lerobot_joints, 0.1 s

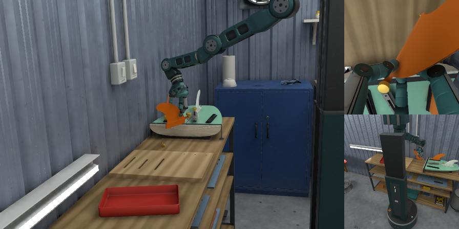R joints 18 58 19 9 -109 18, 565 -150 163, 7 -8 -99, 81 -57 10, 1, tips 0 -13 152, 8 4 150, -4 3 151. Torso joints 835. Base. Camera 202 1680 587, 21 -95 -22, -98 -20 -4
{"j1.pos": 18.1, "j2.pos": 57.6, "j3.pos": 18.7, "j4.pos": 9.1, "j5.pos": -109.3, "j6.pos": 18.1, "grip.pos": 1, "thumb_x.pos": 0.0, "thumb_y.pos": -12.7, "thumb_z.pos": 151.8, "index_x.pos": 7.5, "index_y.pos": 4.3, "index_z.pos": 150.3, "middle_x.pos": -4.5, "middle_y.pos": 2.6, "middle_z.pos": 151.0, "t1.pos": 834.7, "forward.pos": 0.0, "left.pos": 0.0, "turn_left.pos": 0.0}

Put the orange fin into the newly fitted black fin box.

{"j1.pos": 25.4, "j2.pos": 56.0, "j3.pos": 23.8, "j4.pos": 19.7, "j5.pos": -109.4, "j6.pos": 35.8, "grip.pos": 0, "thumb_x.pos": 0.0, "thumb_y.pos": 3.1, "thumb_z.pos": 143.0, "index_x.pos": -7.2, "index_y.pos": -4.5, "index_z.pos": 140.4, "middle_x.pos": 7.5, "middle_y.pos": -7.4, "middle_z.pos": 142.0, "t1.pos": 834.7, "forward.pos": 0.0, "left.pos": 0.0, "turn_left.pos": 0.0}
